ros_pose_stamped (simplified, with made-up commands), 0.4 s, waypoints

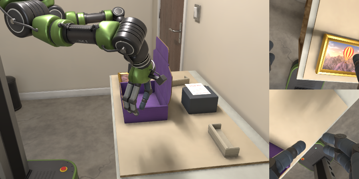R 629 -432 1021, -11 -5 -99, -61 -79 10, 27, tips 0 -23 146, 12 22 147, -12 22 147. L 606 261 984, 24 -13 -96, 23 -95 19, 126, tips 0 75 145, 12 -74 147, -12 -74 147. Base. Camera 616 -1093 1389, 0 91 -42, 100 -1 -2
right_pose: {position: {x: 0.6285, y: -0.4321, z: 1.0212}, orientation: {x: 0.945, y: -0.322, z: -0.043, w: 0.039}}
right_gripper: {position: 0.0274}
right_thumb: {thumb_x: 0.0000, thumb_y: -0.0227, thumb_z: 0.1455}
right_index: {index_x: 0.0115, index_y: 0.0219, index_z: 0.1466}
right_middle: {middle_x: -0.0115, middle_y: 0.0218, middle_z: 0.1466}
left_pose: {position: {x: 0.6055, y: 0.2609, z: 0.9844}, orientation: {x: 0.982, y: 0.127, z: 0.112, w: 0.081}}
left_gripper: {position: 0.1261}
left_thumb: {thumb_x: 0.0000, thumb_y: 0.0752, thumb_z: 0.1454}
left_index: {index_x: 0.0115, index_y: -0.0741, index_z: 0.1465}
left_middle: {middle_x: -0.0115, middle_y: -0.0741, middle_z: 0.1465}
base: {forward: 0.0000, left: 0.0000, turn_left: 0.000}

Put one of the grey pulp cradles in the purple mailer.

right_pose: {position: {x: 0.6310, y: -0.4346, z: 1.0189}, orientation: {x: 0.945, y: -0.322, z: -0.044, w: 0.038}}
right_thumb: {thumb_x: 0.0000, thumb_y: -0.0232, thumb_z: 0.1458}
right_index: {index_x: 0.0115, index_y: 0.0220, index_z: 0.1469}
right_middle: {middle_x: -0.0115, middle_y: 0.0219, middle_z: 0.1469}
left_pose: {position: {x: 0.6080, y: 0.2584, z: 0.9836}, orientation: {x: 0.982, y: 0.127, z: 0.111, w: 0.079}}
base: {forward: 0.0483, left: -0.0613, turn_left: 0.029}
